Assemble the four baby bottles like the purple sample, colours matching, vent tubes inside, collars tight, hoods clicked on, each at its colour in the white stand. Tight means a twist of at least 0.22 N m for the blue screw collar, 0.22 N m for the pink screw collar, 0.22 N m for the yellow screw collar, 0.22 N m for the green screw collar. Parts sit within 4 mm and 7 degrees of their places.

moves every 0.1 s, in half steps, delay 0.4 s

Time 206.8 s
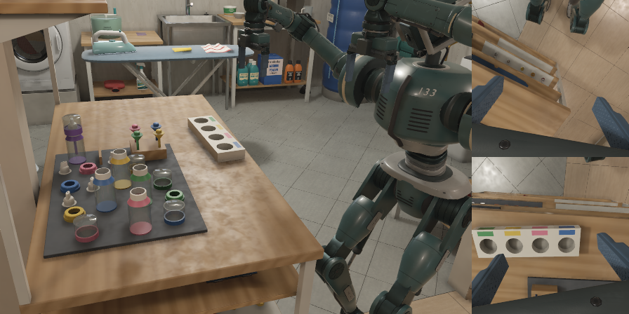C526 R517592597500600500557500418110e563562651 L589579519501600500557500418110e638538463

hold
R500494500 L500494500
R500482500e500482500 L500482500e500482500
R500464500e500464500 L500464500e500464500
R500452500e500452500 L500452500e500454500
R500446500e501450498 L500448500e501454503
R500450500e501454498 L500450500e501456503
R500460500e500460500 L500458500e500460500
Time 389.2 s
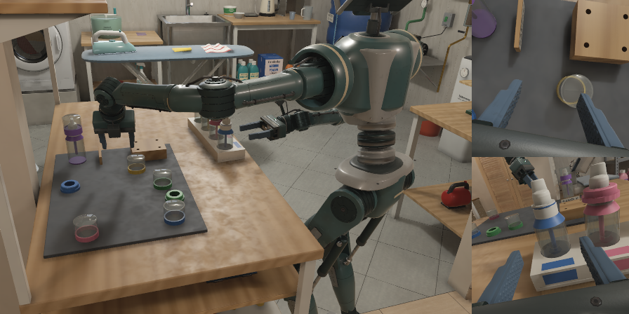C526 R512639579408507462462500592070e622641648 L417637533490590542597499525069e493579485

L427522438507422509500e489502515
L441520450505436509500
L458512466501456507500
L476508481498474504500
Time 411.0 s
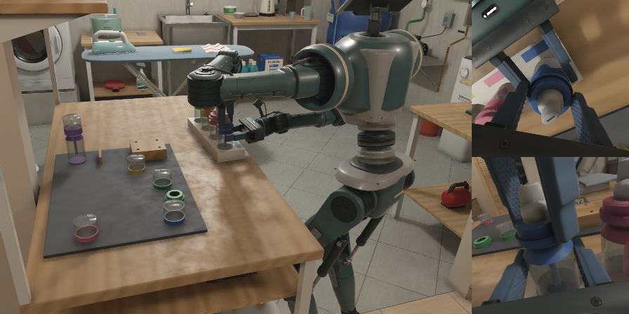C526 R493639572408508462462500592052e605640638 L497633574500600499458499409053e485578500

hold
L500500500500508500500
hold
hold
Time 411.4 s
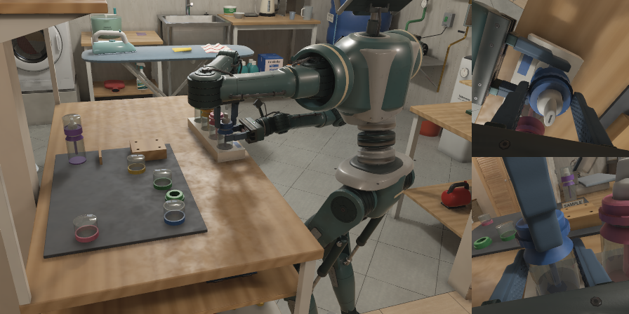C526 R493639572408507462462500593052e606640637 L497633574500600500414500450053e485578500

L500502500500516500500
L500502500500528500500
L501502498500524500500
hold
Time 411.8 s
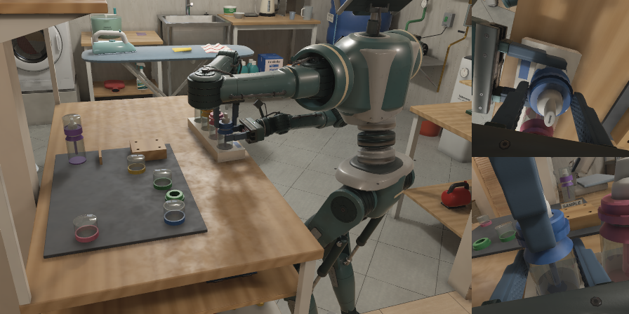C526 R493639572407507463463500593052e606641636 L497633574500600500409500459053e485578500

L500500500
hold
R501500498500498500500 L500500500500504500500
L500500500500516500500
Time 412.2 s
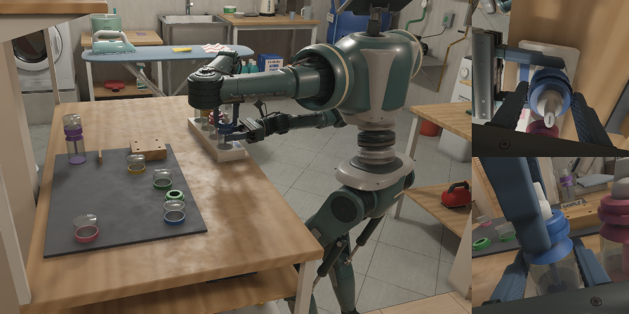C526 R493639572407507463463501593052e606641636 L497633574500600500405500470053e485579499

L500500500500526500500e499492502
L499500502500522500500
hold
hold
L500500500500516500500
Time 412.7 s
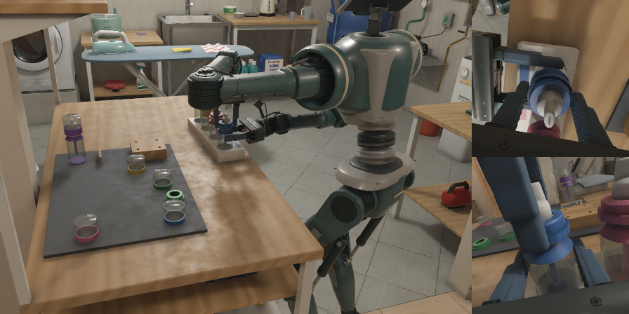C526 R494639572407507463463500593052e606641636 L497633574500600500403500474052e485579499

L500500500500528500500
L501500498500524500500
hold
hold
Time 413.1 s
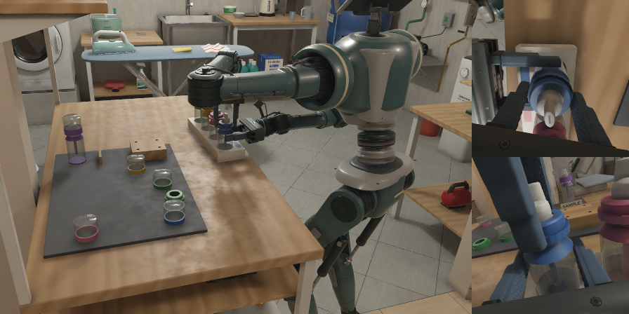C526 R494639572407507463463500593052e606641636 L497633574500600500402500482051e485578499

hold
R500500500500494500518 L500500500500506500517
hold
hold
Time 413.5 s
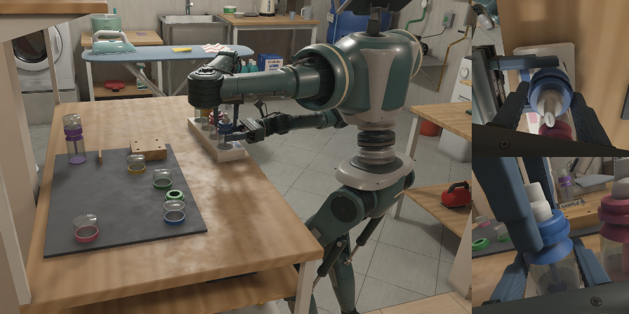C526 R493639572407507464464500593052e606641636 L497633574500600501400500493051e485578499

hold
hold
hold
R512502503 L500490500
R532500512 L500468500
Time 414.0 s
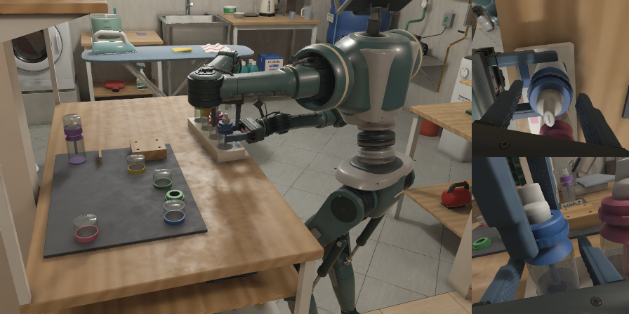C526 R493639572408507463462500593070e606640637 L497633574500600501400500495069e485578499

R558500523 L500448491500490500500
R581500535 L499436473498472499500
R569500556 L495448452500450500500
R527498584 L490474432500430500500
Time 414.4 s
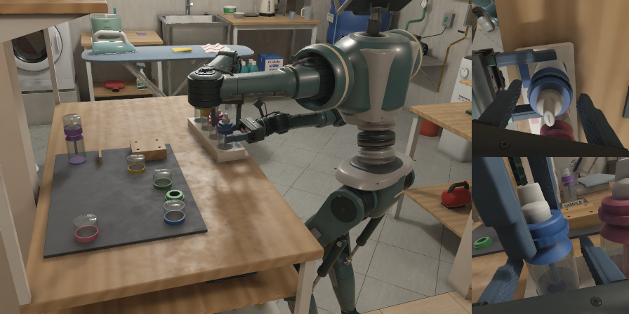C526 R494639572408507462462500592070e606640638 L497632574500600501400500496068e485578499

R485498600 L487496420501418498500
R465500607 L486502417499414497500
R459500609 L487502418498414499500
R459500609499502502500 L489500419500414500500
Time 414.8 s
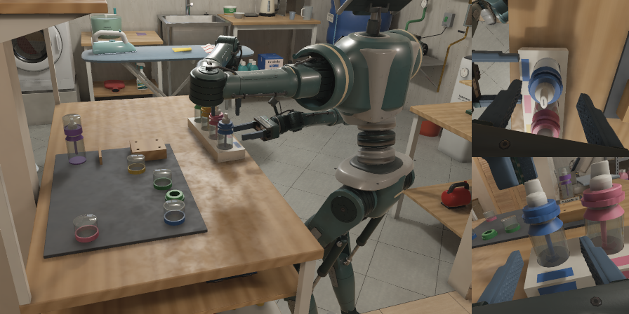C526 R508640580408507462462500592070e619641647 L497621569500600500403500476068e487575494

R458500608 L487500418500414500500e569508427
R459500604 L487500418501414498500e571512437
R459498604e488480517 L487502420501416498500e572512444
R462498603e475460517 L487500418500416500500e574508449
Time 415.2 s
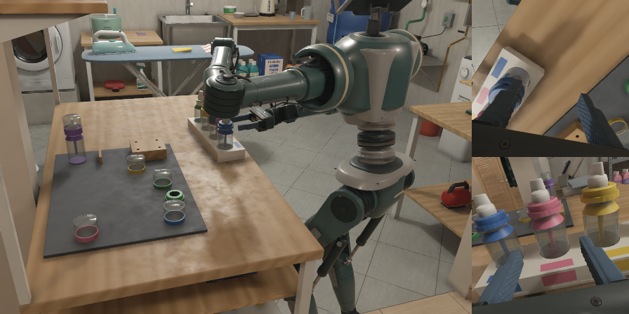C526 R502640602408507461461500592070e620632659 L494620552500600500434500425068e499576477

R465502590 L487500418498414499500e575506454
R472498575 L487502418499414497500e574506460
R486504537 L483508423501416498500e567504470
L477512427500416500500e558500477
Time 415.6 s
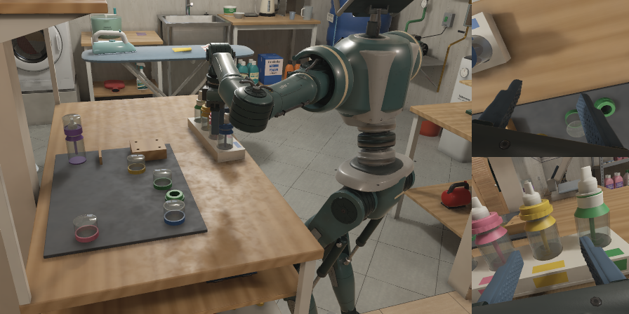C526 R493640624408506462462500592070e617626664 L492620534500600501492501400068e514578463

L468524434500414500500e540500487
L457540444500414500500e523498492
Re502504501 L446554455500416500500e503498499
L436568466500418500500e482498507
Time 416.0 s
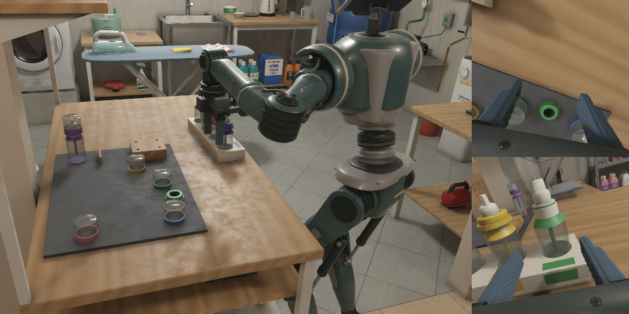C526 R488640638408507462462500592070e612620666 L489620517500600501552500415068e530579455

L431574474500422500500e466498514
Re501502498 L431576479500426500500e458500517
R499500502 L442562483500440500500e462502516
L460544491500458500500
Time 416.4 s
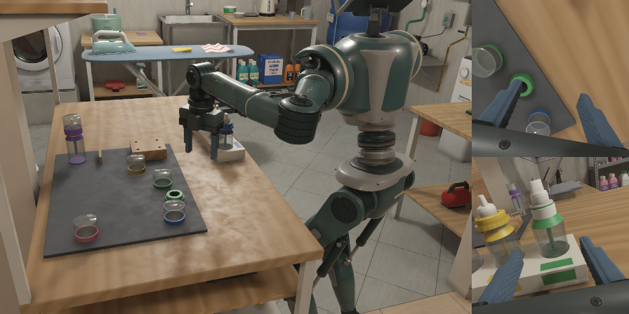C526 R488640638408507462462500592070e612620666 L481628505500600500592500462068e536579453

L477524497499476502500
L489512500499490502500
L496504500
L497500501500500500500
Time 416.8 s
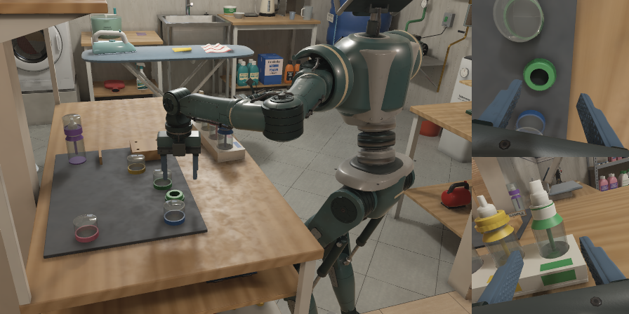C526 R487640638408507462462500593070e612620666 L467643499501600500599499514068e528579456

hold
hold
hold
L502514501
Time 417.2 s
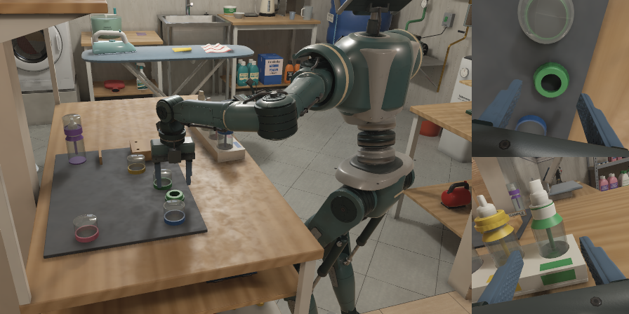C526 R487640638408507462462500592070e612620666 L464647499500600500597500525068e526579457

L503528503502500501500
L503538503
L501542503
L500536500
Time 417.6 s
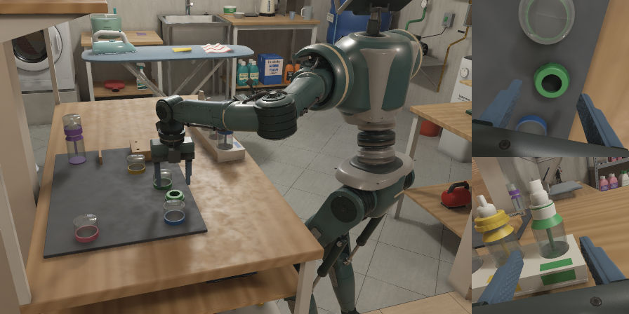C526 R487640638408507462462500592070e612620666 L464647499500600500597500525068e525579457

L500526500
L500514500
hold
hold
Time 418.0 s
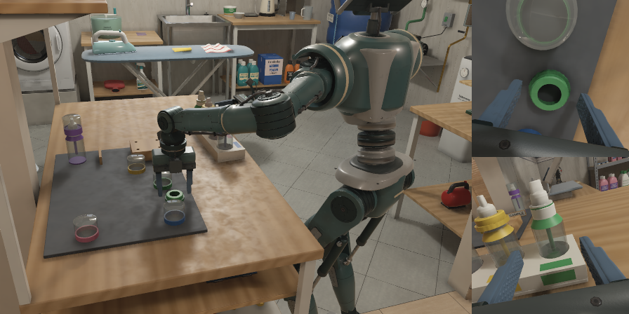C526 R487640638408507462462500592070e612620666 L465655499500600501597500525068e524578458

hold
L500498500499500502472
Le505508498
L500500500
hold
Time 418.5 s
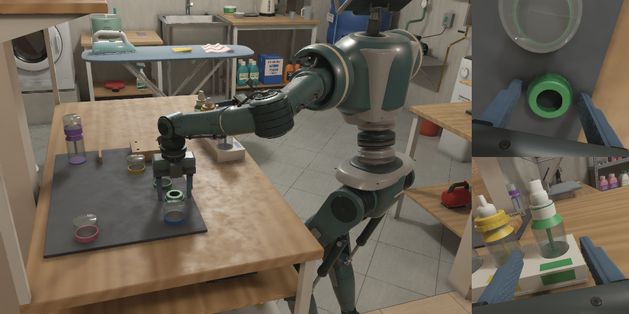C526 R487640638408507462462500592070e612620666 L465658499500600500597500525068e523578458

hold
hold
R491500496 L500490500
R477500488 L500470500
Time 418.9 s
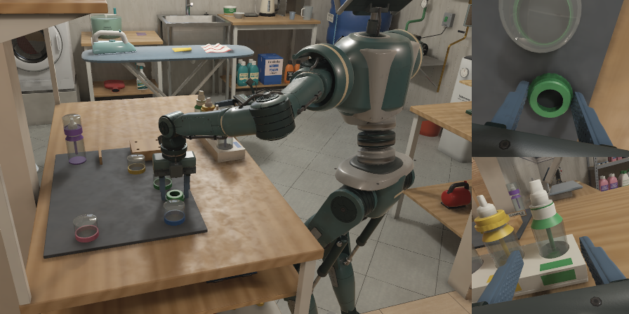C526 R487640638408507462462500592070e612620666 L464658499499600500597501525052e524579458

R460500481 L500444509501496498500
R447502477 L503422528501490498500
R442502477 L506424553500482500500
R444500478 L507442579500472500500e465506520
R453500482 L509460595501464498500
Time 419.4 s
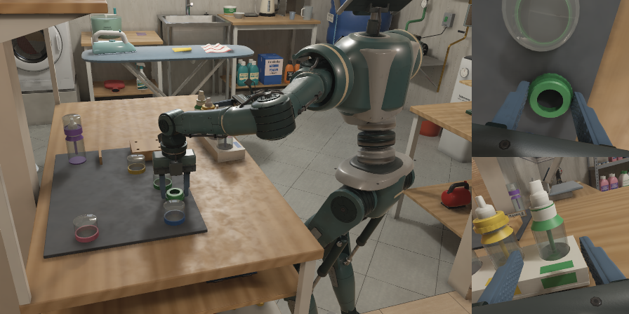C526 R485640637408507462462500592070e610620665 L464655499499600500597501525052e524579457

R463500486 L508468602501462498500
R477500492 L508472602500464500500
R490498498 L507474604500464500500
R497500501500502500474 L508474602501462498500
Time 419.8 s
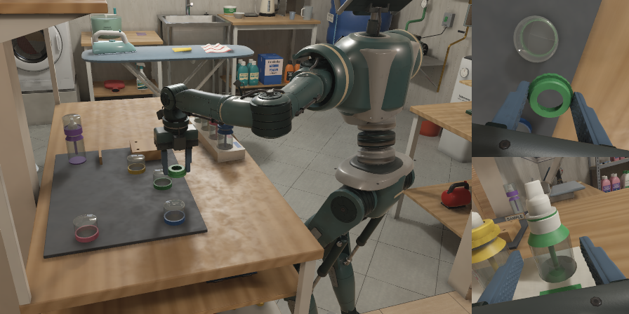C526 R474640632408507462462500592070e598620658 L465640510499600500593501538052e521579459

L509474604501462498500
L508474602500462500500
L507472604502462501500
L508472602502462501500
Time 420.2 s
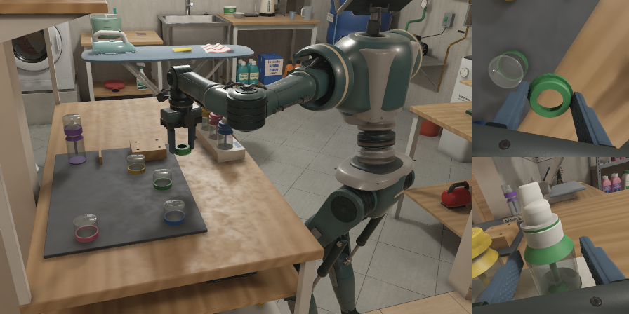C526 R469640630408507462462500592070e593619654 L467634531499600500579501561052e508578468

L508472602501462498500
L509474604501462498500e457482590
L508474602500464500500e464480589
L508472602502464501500e470478594
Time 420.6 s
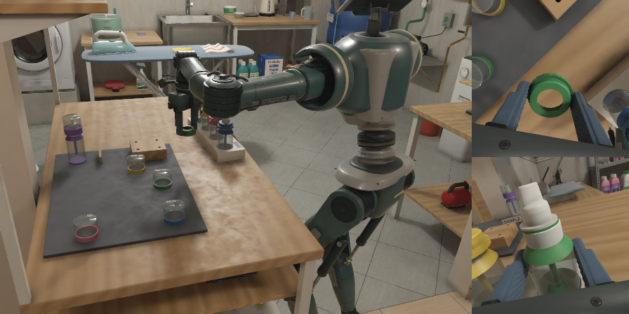C526 R469640630408507463463500593053e593619654 L468629553500600500560500580052e495576482

L508474602502462501500
L507474604500462500500
L507472604500464500500
L508472602502464501500
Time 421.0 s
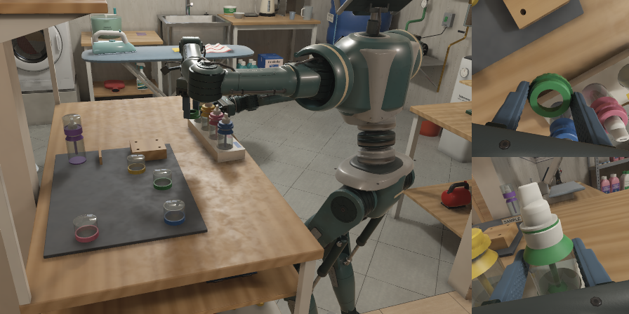C526 R469640630408507463463500593053e593619654 L469623575500600500536500593052e485573501

L508472602502462501500
L508474602502462501500
L510474602502464501500
L508484597502466501500
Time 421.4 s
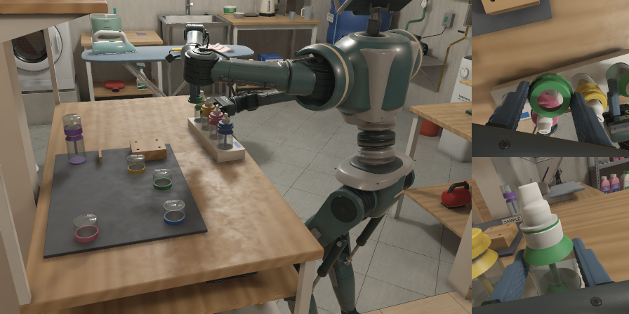C526 R469640630408507463463500593053e593619654 L471617597500600499509501600052e480569522

L507502590502468501500
L504522567500476500500
L500532535500488500500
L498528510502496501500
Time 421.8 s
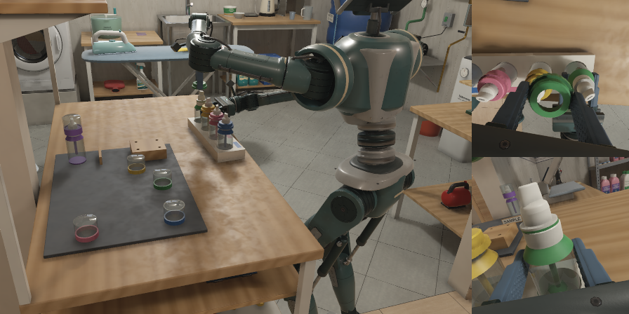C526 R469640630408507463463500593053e593619654 L472612618500600500482500598052e482565544

L497516501
L500508500
hold
hold
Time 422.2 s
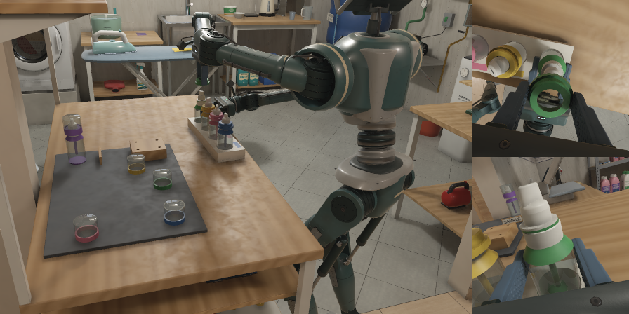C526 R469640630408507463463500593053e593619654 L473615633500600500465500594052e487566559

hold
L496520498
L494538498
L496542498
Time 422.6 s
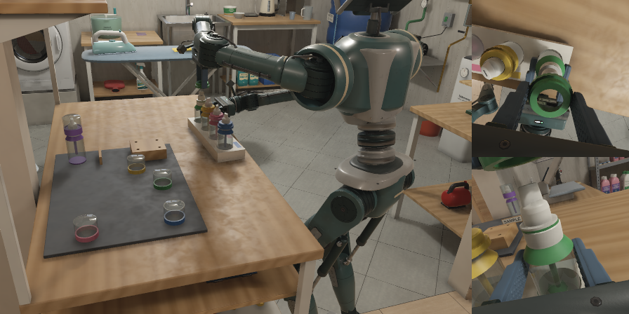C526 R469640630408507463463500593053e593619654 L473617633499600500464499593052e487567558

L499536502
L500534500
L500534500499500497500
L500532500
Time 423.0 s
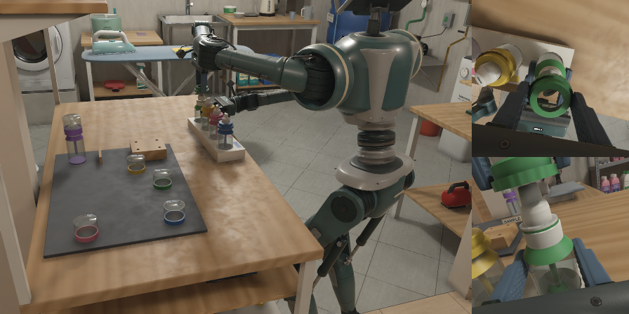C526 R469640630408507463463500593053e593619654 L472623633499600500465499594052e486570558

L500528500
L500516500
hold
hold
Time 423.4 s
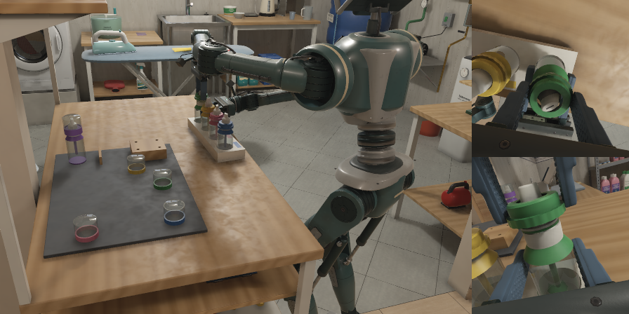C526 R469640630408507463463500593053e593619654 L473629633501600500465500593052e486573558

hold
L500502500500542500500
L500502500500586500500
L500502500502606501500
L500502500502606501500
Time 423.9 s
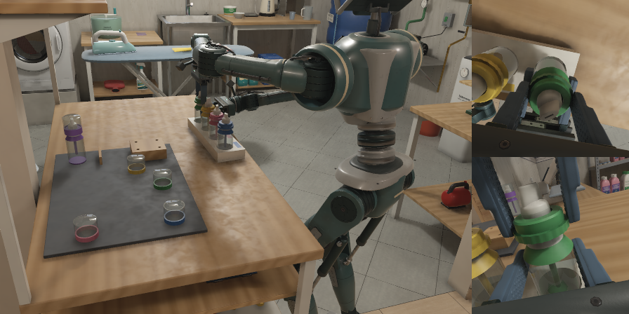C526 R469640630408507463462500593053e593619654 L473632633501600500465500594052e486575558

L500502500500608500500
L500502500499608502500
L500502500500606500500
L499502497500606500500e500492496
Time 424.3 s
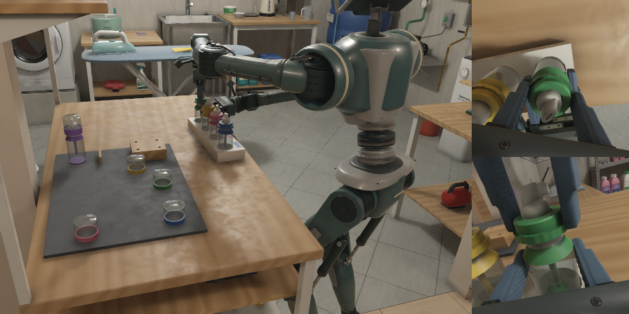C526 R469640630408507463462500593053e593619654 L473632633501600500513500599052e486575559

L499502497500606500500
L499502497499608502500
L499502497499608502500
L498502499499608502500
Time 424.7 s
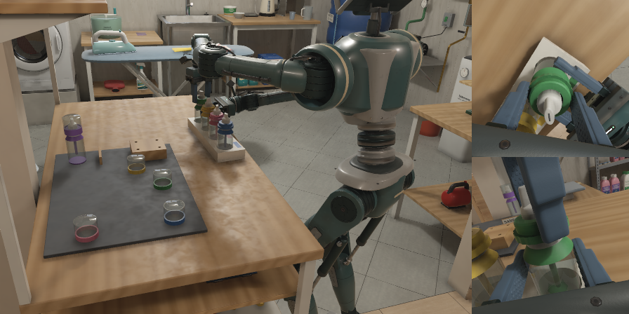C526 R469640630408507463462500593053e593619654 L473632633500600500579500561052e486575559

L498502499500608500500
L496502498500606500500
L496502498501606503500
L496502498501608503500
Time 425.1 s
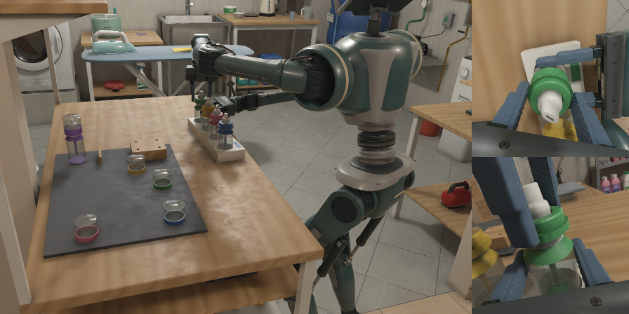C526 R469640630408507462462500593053e593619654 L473632633500600500599500488052e486575559

L496502498501608503500
L496502498501608503500
L498502499501608503500
L497502501502608501500
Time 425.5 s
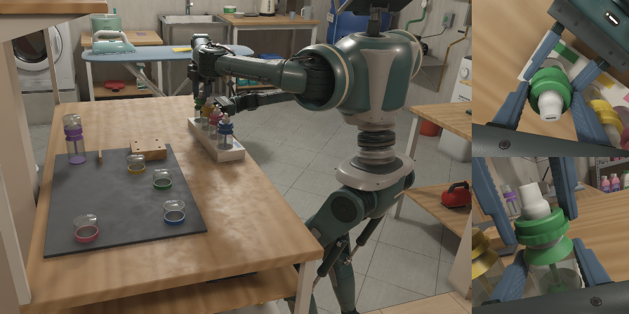C526 R469640630408507463462500593053e593619654 L473632633501600500562499422052e486575559

L497502501500606500500
L497502501500606500500
R502500501499498502500 L498502499502606501500
L498502499502600501515
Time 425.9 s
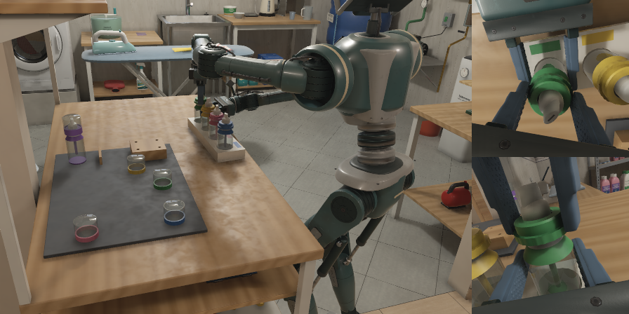C526 R468640630408508463463500593053e593619654 L473633633500600500488500401052e486576558

L498502499500564500500
L499500502500524500500
hold
L500498500500492500500
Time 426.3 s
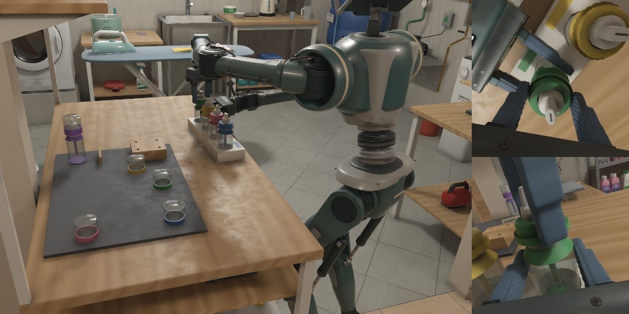C526 R468640630408507462462500593053e593619654 L473633633500600500422500437052e486576558

L500500500500454500500
L500500500500414500500
L500500500500392500500
L502500501501388498500
